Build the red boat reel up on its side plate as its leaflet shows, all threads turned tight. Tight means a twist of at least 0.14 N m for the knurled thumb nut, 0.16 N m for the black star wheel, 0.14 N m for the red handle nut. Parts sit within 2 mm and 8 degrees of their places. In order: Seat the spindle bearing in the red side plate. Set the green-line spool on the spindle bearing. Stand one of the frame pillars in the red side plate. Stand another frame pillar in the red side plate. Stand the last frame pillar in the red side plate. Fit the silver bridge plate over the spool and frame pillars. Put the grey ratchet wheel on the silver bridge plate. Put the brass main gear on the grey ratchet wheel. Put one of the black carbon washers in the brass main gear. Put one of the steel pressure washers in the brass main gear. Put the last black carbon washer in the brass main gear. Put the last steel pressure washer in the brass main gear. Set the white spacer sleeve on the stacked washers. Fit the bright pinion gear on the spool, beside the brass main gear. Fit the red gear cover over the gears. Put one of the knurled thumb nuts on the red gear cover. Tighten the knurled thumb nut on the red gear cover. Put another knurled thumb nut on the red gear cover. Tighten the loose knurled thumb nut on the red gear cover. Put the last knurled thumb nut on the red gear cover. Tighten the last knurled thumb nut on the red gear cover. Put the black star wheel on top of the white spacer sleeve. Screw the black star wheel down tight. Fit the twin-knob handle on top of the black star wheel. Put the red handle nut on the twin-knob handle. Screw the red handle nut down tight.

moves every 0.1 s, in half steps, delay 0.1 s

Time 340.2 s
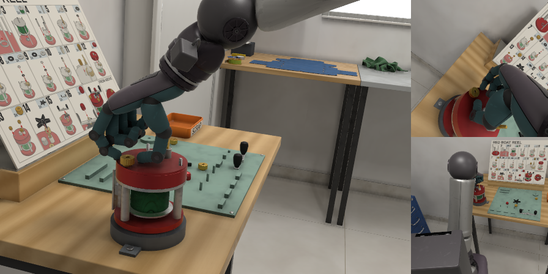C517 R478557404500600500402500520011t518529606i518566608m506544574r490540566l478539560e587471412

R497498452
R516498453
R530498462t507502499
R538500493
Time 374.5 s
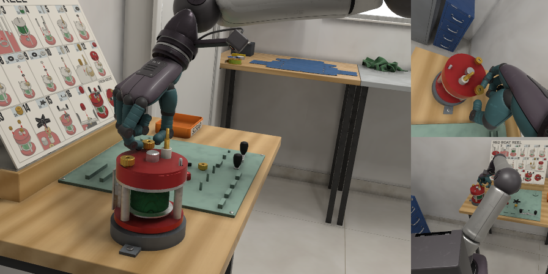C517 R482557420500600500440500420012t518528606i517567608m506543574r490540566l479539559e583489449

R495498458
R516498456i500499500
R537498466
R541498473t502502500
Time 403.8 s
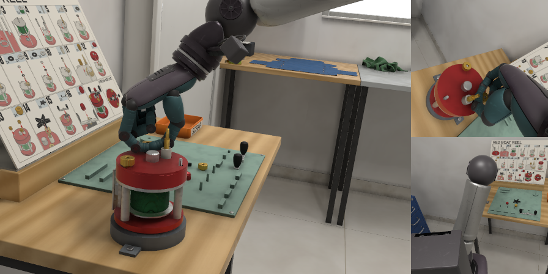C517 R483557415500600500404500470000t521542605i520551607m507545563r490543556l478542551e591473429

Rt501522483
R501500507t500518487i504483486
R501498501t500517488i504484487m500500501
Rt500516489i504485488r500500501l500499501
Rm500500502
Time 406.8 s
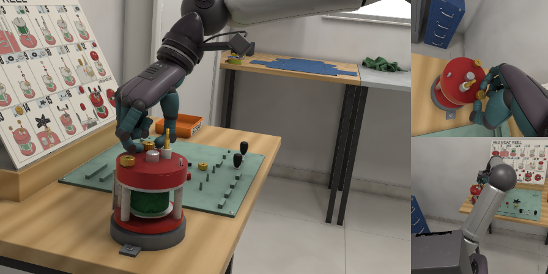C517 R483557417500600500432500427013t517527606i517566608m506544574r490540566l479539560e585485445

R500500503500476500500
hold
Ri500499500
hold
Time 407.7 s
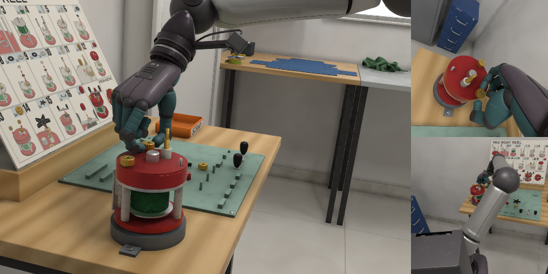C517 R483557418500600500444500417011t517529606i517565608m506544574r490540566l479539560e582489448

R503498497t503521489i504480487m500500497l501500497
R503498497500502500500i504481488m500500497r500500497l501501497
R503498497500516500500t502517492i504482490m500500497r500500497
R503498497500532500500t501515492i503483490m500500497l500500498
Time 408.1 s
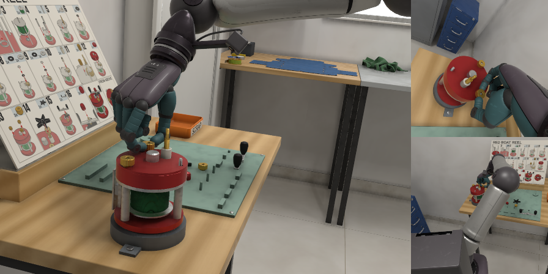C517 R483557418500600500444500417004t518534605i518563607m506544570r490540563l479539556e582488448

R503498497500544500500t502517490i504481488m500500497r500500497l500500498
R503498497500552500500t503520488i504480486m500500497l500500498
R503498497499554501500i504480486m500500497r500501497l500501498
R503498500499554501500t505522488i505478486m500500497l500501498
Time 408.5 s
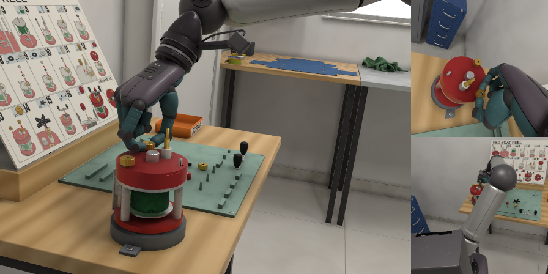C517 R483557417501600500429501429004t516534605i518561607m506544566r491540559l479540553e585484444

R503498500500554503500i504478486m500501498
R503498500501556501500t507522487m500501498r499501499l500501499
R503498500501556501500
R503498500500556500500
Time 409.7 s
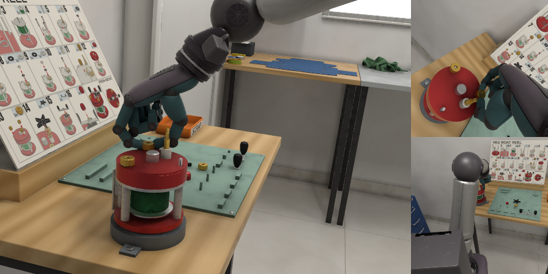C517 R483557417501600500400501503003t513535605i519560608m506545562r490542556l478541551e592469417

R503498503499502501500
hold
hold
hold
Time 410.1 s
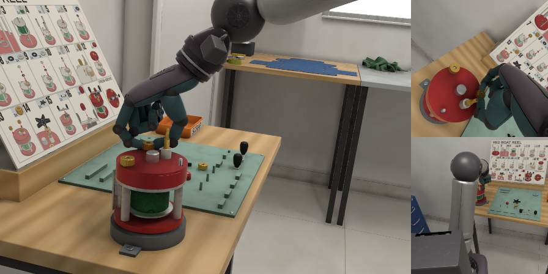C517 R483557417501600500400501504003t513535605i519560608m506545562r490543556l478541551e592469416

Rt508517490i503483490
Rt503506497i501494497
Rt500499500i500501500
Rt500496501i500503500
Rt499494502i499504500
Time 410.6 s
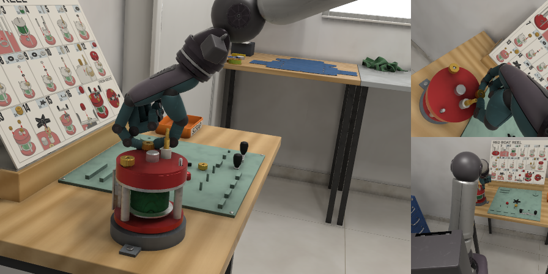C517 R483557417500600500400500504005t513534606i519562608m506545562r490543556l478541551e592469416

hold
Rt500498499i500502500
hold
R500496500t502496499i500504499m500499505r500498504l500499502
R503482503500504500500t503496500i499504499m500499506l500498505
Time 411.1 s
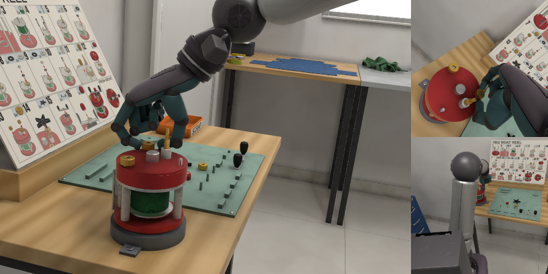C517 R484557418500600500400500505012t513529606i518566608m506545562r490543556l478541551e592469416

R506466511500508500500i499503500m500501507r500498507l500499504
R514468528500520500500m500500506
R522482545500532500500t501499500m500500505r500500504l500500502
R529504561500542500500m500499504r500500502
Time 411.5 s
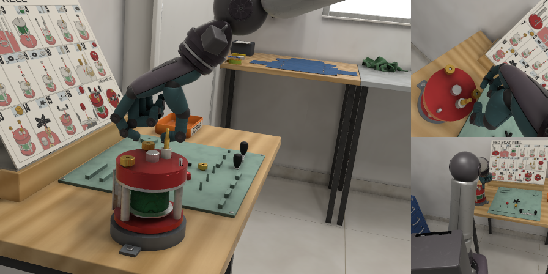C517 R484553419500600500400500509017t516525606i517570608m506545570r490541562l478540556e594468415

R532516569500548500500r500500502
R532524575500550500500r500500502l501500502
R534528577500552500500
R534532577501552501500
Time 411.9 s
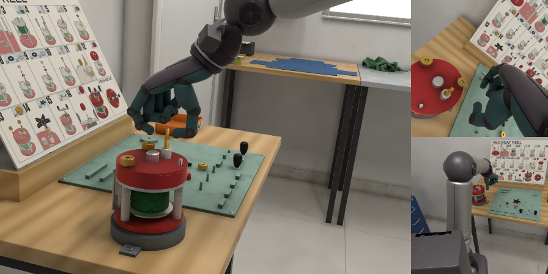C517 R488555429500600499405500532018t516524606i517570608m506544574r490541565l478540557e595467411

R534534577503552500500l500500501
R535536575503552500500l500499501
R534536577501552499500
R534538577500552500500
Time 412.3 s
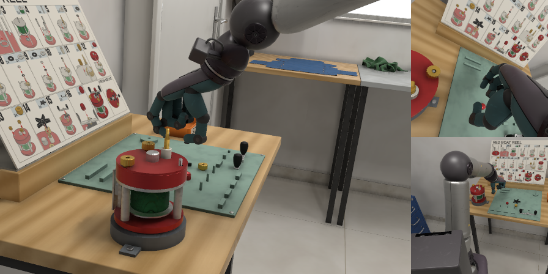C517 R493560440500600500417500556018t516524606i517570608m506544574r490541566l479539559e594467408

R534538577500552500500e470510496
R534538577501552501500e467512498
R535538575501552501500
R535540575500552500500
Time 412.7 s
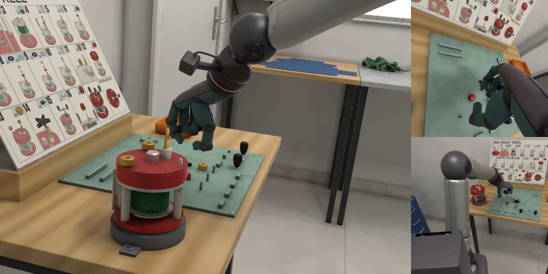C517 R498566452500600499436501577018t516524606i517570608m506544574r490541566l479539560e589469407

R532538572500550500500
R531536568501546499500
R527532561501540499500
R521528547501532499500
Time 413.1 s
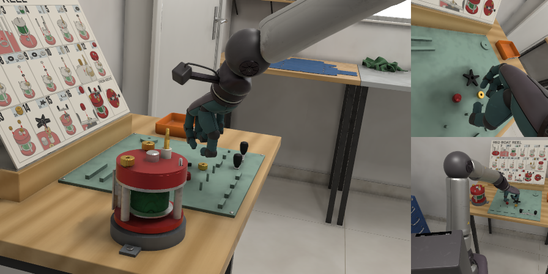C517 R503572463500600499459501591018t516524606i517570608m506544574r490541566l479539560e583471407

R515522535500524500500
R510514521501516501500
hold
hold
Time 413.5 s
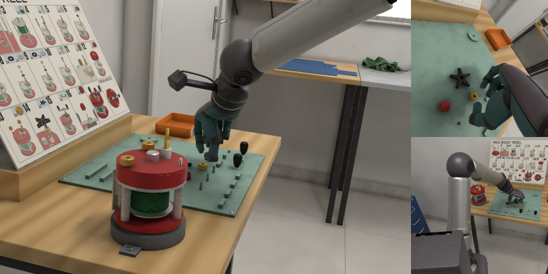C517 R506576470500600499473501596018t516524606i517570608m506544574r490541566l479539560e579474408

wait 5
R501500501
hold
hold
R501514501
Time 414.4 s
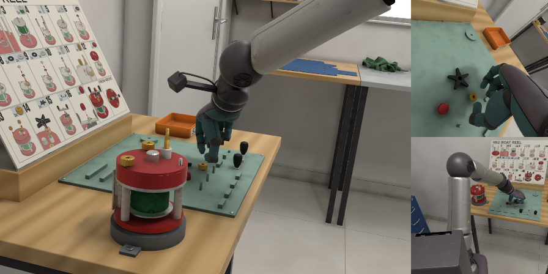C517 R506577470500600500475500597018t516524606i517570608m506544574r490541566l479539560e578474407

R501530501
R503538500499500499500
R501534499
R501522499
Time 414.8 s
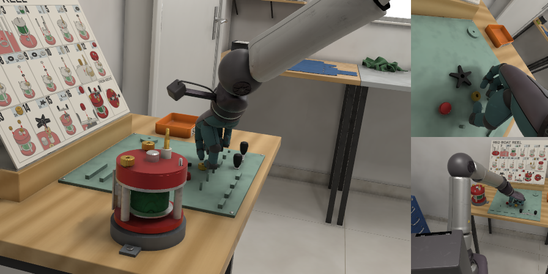C517 R506581471500600500475500597018t516524606i517570608m506544574r490541566l479539560e576475408

hold
hold
Rt501505501i500495500
hold
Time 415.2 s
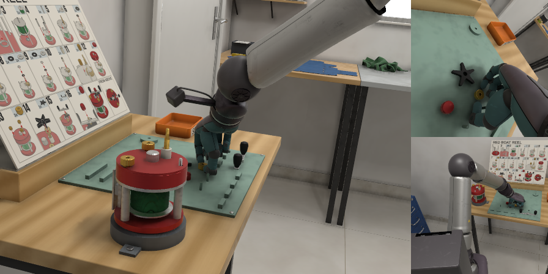C517 R506583470500600500475501597017t516524606i517569608m506544574r490541566l479539560e574476408

Rt501504500i500495500
Ri501495500
Rt500501500i501495500
Rt500502500i501495500
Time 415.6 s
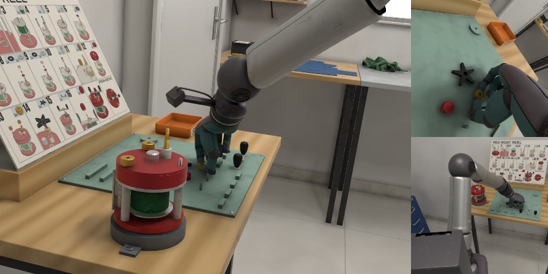C517 R506583470500600500475501597009t518529606i518563608m506544574r490541566l479539560e574476408

Rt500503500i500495500
Rt500501500i500499500
Rt500501499i500497498m500500499r500500499l500500499
Rt501504498i501495497m500500497r500500497l501500497
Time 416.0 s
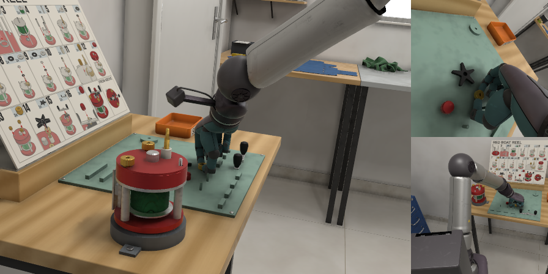C517 R506583470500600500475501597007t517530607i518560609m506544574r490541566l479539559e574476408

hold
Rt500505498i501494498m500500497r500500497l501501497
Rm500500497r500500497l501501497
Rm500500497
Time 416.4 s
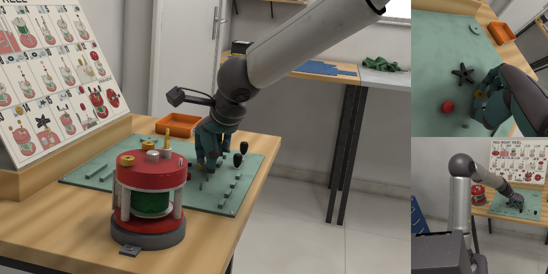C517 R506583470500600500475501597005t518532606i518560608m506544570r490541562l479539556e574476408

Ri501494497m500500497r500500497l500500498
Rm500500497r500500497l500500498
hold
Rm500500497r500501497l500501498
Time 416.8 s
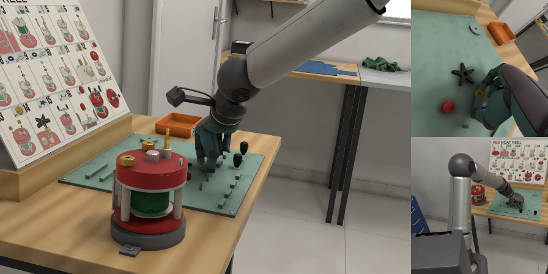C517 R506583470500600500475501597005t517532606i518560608m506544567r491540559l479540553e574476408

hold
R503496500
R501482496m500501498r499501499l500501499
R500464489500502500500
R497442469500508500500
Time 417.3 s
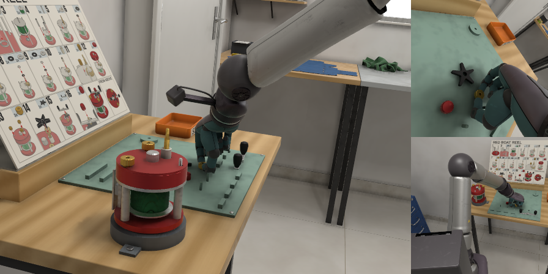C517 R506582470501600500475501597005t517532606i518560608m506544563r490542556l479541551e575476408

R495428443500516500500
R490418417500522500500
R489414395500528500500
R486414381500532500500
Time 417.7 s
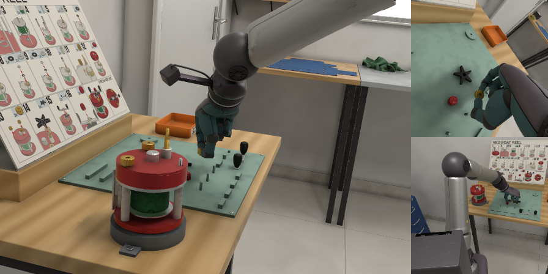C517 R505572462500600500483500598005t517532606i518560608m506545563r490542556l478542551e579473404

R485418374500534500500
R486422370500536500500
R485424368500536500500e503500466
R485428366499536499500
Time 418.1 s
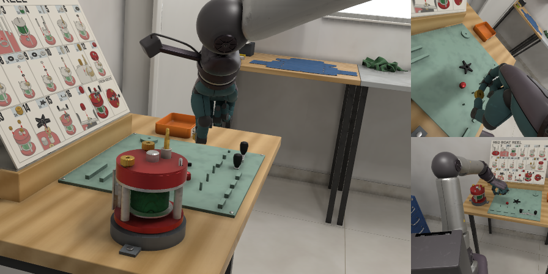C517 R502559443500600500501500600005t517532606i518560608m506545563r490542556l478542551e583471396

R485432363499536499500
R485442360499538499500
R485454360499538499500
R486480373499536499500
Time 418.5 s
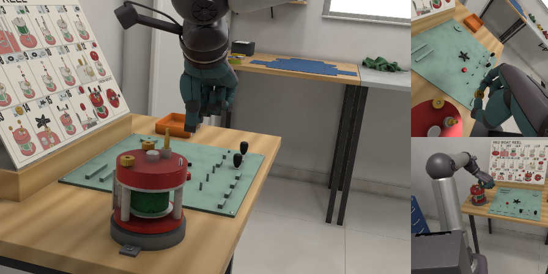C517 R499549422500600500520500598005t517532606i518560608m506545563r490542556l478542551e582472391

R488506391499530499500
R490528425500520500500
R496536456500512500500
R499528482
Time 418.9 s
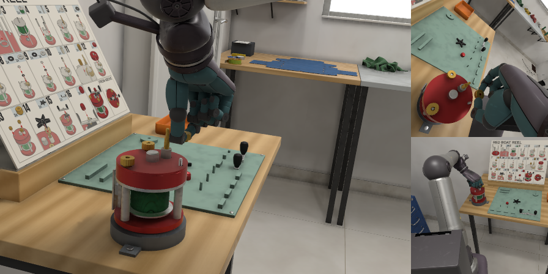C517 R497550406500600500534500594005t517532606i518560608m506545563r490542556l478542551e577476385

R501516493
hold
hold
hold
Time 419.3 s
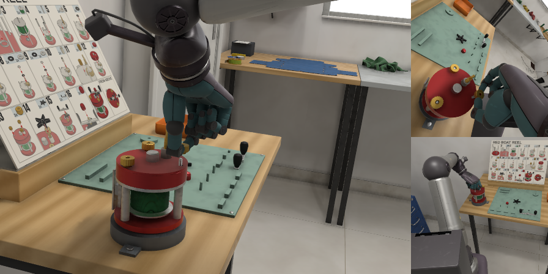C517 R497552404500600500536500593005t517532606i518560608m506545563r490542556l478542551e575477384

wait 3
R501498504
hold
hold
R500500503
R500504503
R500506503
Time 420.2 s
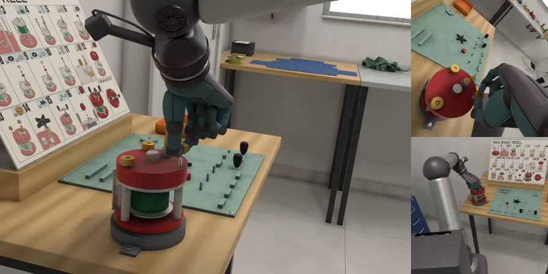C517 R497552404500600500536500593005t517532606i518560608m506545563r490542556l478542551e575477384

R501508501
R503510503
R503512503
R501512501
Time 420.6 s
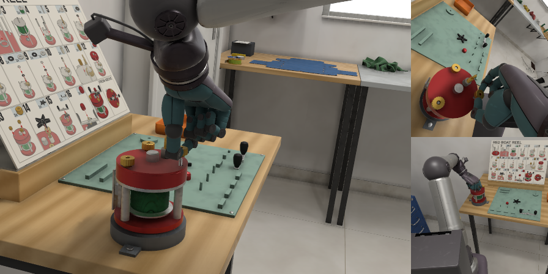C517 R497554404500600500536500593005t517532606i518560608m506545563r490542556l478542551e574478384

R501512501
R501510501t500501499i501497498
R501498501t500500501i500500501
Rt500497500i500502500
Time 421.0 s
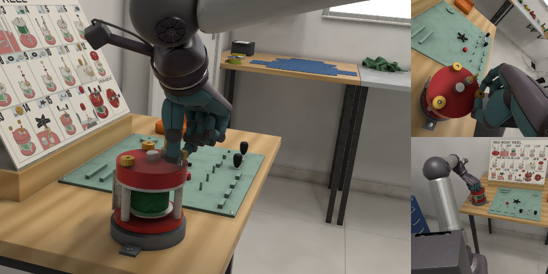C517 R497555404500600500536500593005t517532606i518560608m506545563r490542556l478542551e574478383

Rt500495501i499504500
Rt500494500i499507499m500499503r500499502l500499501
Ri499505499m500499506l501497503
Rt500499499r500499506l500498505
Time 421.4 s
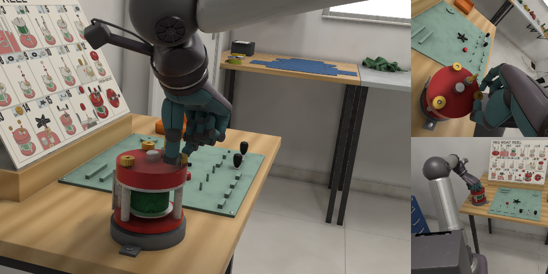C517 R497555404500600500536500593012t517527607i517564609m506544563r490542557l478541551e574478383

Rt500502499i500499499m500500509r500499508l501499508
R509504494t500503499i501497499m500500506l500500505
R516508487t500502500i500499500m500500505r500500504l500500504
R525510492t500502499i500498499m500500501r500500501l500500501
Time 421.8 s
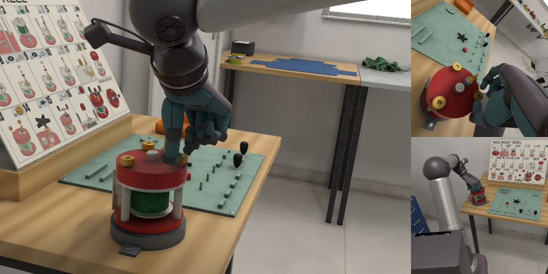C517 R497555404500600500536500593013t517527606i517566607m506543573r490540565l479539559e574478383

R530506507t500500501i500500501
R517502526
R496500535t500499501
R472498531
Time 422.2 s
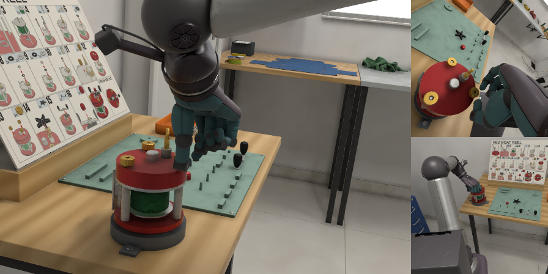C517 R500556404500600500536500593011t517528607i518565608m506543574r490540566l478539560e577476384

R456500518
R455500503
R462500487t506502498
R487500470t504503498
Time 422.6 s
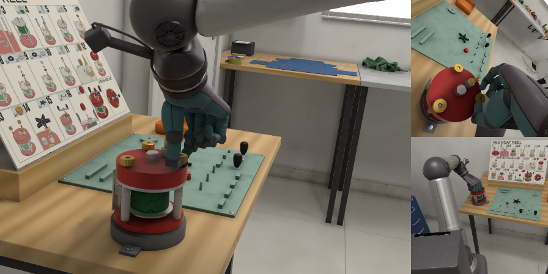C517 R495556406500600500535500594013t515526608i518565608m506543574r490540566l478539560e573479384

R513498459t501501499
R535498468t499500500
R548498483
R548500500i500497499
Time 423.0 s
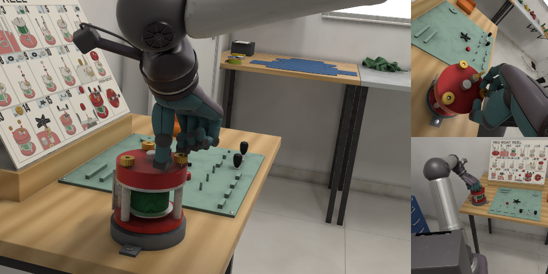C517 R495556402500600500536500593012t518529606i518568609m506543574r490540566l478539560e572479382

R538500521i500496498
R515498538
R491498545i500500499
R470498535i500501500
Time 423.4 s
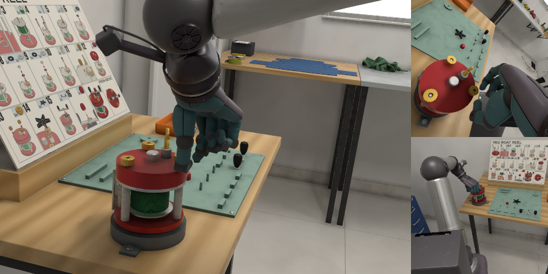C517 R501556403500600500536500593011t517528606i518565607m506543574r490540566l478539560e577476383

R456500518
R455500503
R462500487t506502499
R487500470
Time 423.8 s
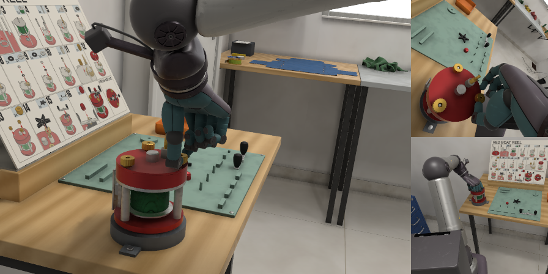C517 R495556406500600500535500594013t515527607i518566607m506543574r490540566l478539560e573479383

R511498458t501501500
R534498466t499500500
R548498483
R549500502i500497500
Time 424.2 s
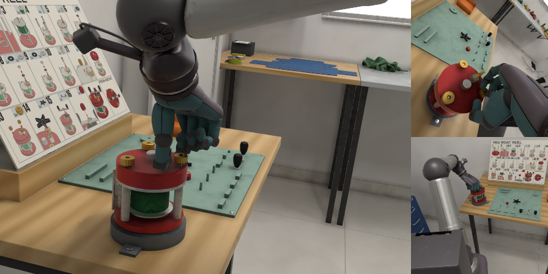C517 R494556402500600500536500593013t518529606i518569608m506543574r490540566l478539560e572479382

R538500521i500495499
R514500540i500498500
R491500545
R470498535
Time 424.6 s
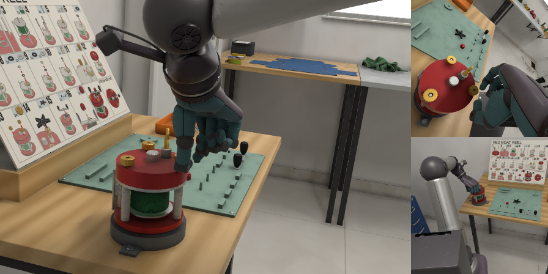C517 R501556403500600500536500593011t517528606i518565608m506543574r490540566l478539560e577476383

R456498518
R455498503
R462500487t505502499
R489500472t504503499e486512494
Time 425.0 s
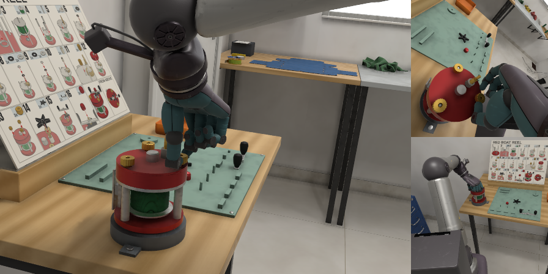C517 R495556406500600500535500594013t515526607i518565608m506543574r490540566l478539560e573479383

R513498459t501501500e506498494
R534498466
R548498483
R548500500
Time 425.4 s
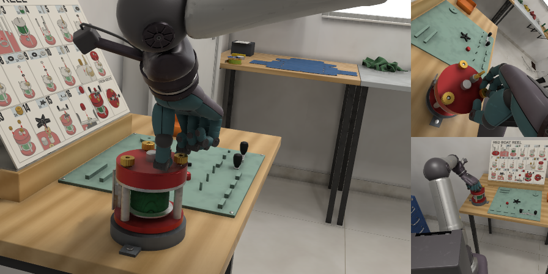C517 R495556402500600500536500593012t518529607i518568609m506543574r490540566l478539560e572479382

R538500521
R514498540i500499499
R491498545
R470498535
